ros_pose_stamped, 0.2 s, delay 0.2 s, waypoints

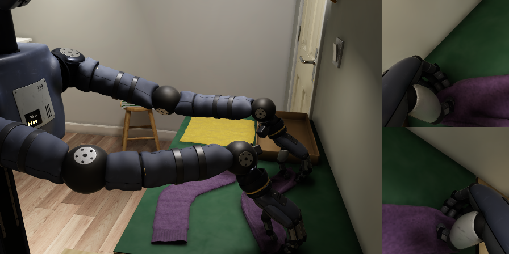R 766 -58 815, -2 0 -100, 100 -9 -2, 18, tips 16 37 121, 21 71 125, 4 70 124, -12 69 122, -28 71 110. L 789 234 814, 0 0 -100, -100 9 0, 18, tips 16 -36 121, 21 -69 124, 4 -70 124, -12 -69 122, -28 -71 110. Base. Camera 738 -728 1360, -24 89 -39, 96 27 1
right_pose: {position: {x: 0.7663, y: -0.0581, z: 0.8146}, orientation: {x: -0.738, y: -0.675, z: 0.006, w: 0.007}}
right_gripper: {position: 0.0182}
right_thumb: {thumb_x: 0.0161, thumb_y: 0.0370, thumb_z: 0.1210}
right_index: {index_x: 0.0210, index_y: 0.0706, index_z: 0.1249}
right_middle: {middle_x: 0.0040, middle_y: 0.0697, middle_z: 0.1243}
right_ring: {ring_x: -0.0124, ring_y: 0.0689, ring_z: 0.1218}
right_little: {little_x: -0.0277, little_y: 0.0710, little_z: 0.1096}
left_pose: {position: {x: 0.7892, y: 0.2336, z: 0.8136}, orientation: {x: 0.674, y: -0.739, z: -0.001, w: 0.002}}
left_gripper: {position: 0.0180}
left_thumb: {thumb_x: 0.0164, thumb_y: -0.0362, thumb_z: 0.1210}
left_index: {index_x: 0.0210, index_y: -0.0689, index_z: 0.1243}
left_middle: {middle_x: 0.0040, middle_y: -0.0696, middle_z: 0.1242}
left_ring: {ring_x: -0.0124, ring_y: -0.0687, ring_z: 0.1217}
left_little: {little_x: -0.0276, little_y: -0.0711, little_z: 0.1097}
base: {forward: 0.0000, left: 0.0000, turn_left: 0.000}

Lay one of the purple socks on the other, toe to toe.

right_pose: {position: {x: 0.7599, y: -0.0581, z: 0.8083}, orientation: {x: -0.737, y: -0.675, z: 0.012, w: 0.011}}
right_gripper: {position: 0.0056}
right_thumb: {thumb_x: 0.0161, thumb_y: 0.0421, thumb_z: 0.1201}
right_index: {index_x: 0.0211, index_y: 0.0594, index_z: 0.1234}
right_middle: {middle_x: 0.0040, middle_y: 0.0645, middle_z: 0.1235}
right_ring: {ring_x: -0.0124, ring_y: 0.0639, ring_z: 0.1218}
right_little: {little_x: -0.0277, little_y: 0.0659, little_z: 0.1096}
left_pose: {position: {x: 0.7832, y: 0.2351, z: 0.8067}, orientation: {x: 0.673, y: -0.739, z: -0.003, w: 0.006}}
left_gripper: {position: 0.0055}
left_thumb: {thumb_x: 0.0164, thumb_y: -0.0411, thumb_z: 0.1203}
left_index: {index_x: 0.0211, index_y: -0.0593, index_z: 0.1232}
left_middle: {middle_x: 0.0040, middle_y: -0.0648, middle_z: 0.1242}
left_ring: {ring_x: -0.0124, ring_y: -0.0636, ring_z: 0.1217}
left_little: {little_x: -0.0277, little_y: -0.0659, little_z: 0.1097}
base: {forward: -0.0001, left: 0.0000, turn_left: 0.000}
